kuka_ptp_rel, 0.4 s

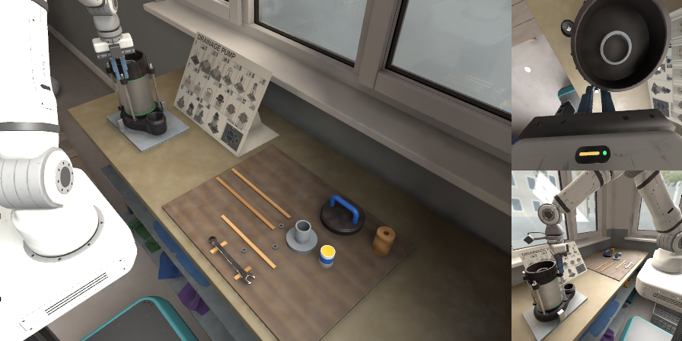R joints -49 33 93 0 54 -23, 435 437 238, 0 1 -100, 95 -31 0, 14. Torso joints 563. Base. Camera 45 -650 809, 49 55 -68, 74 -67 -1

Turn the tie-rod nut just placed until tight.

PTP_REL {A1 -0.26, A2 0.10, A3 -0.15, A4 0.22, A5 -0.01, A6 47.62}
GRIP(8.9)
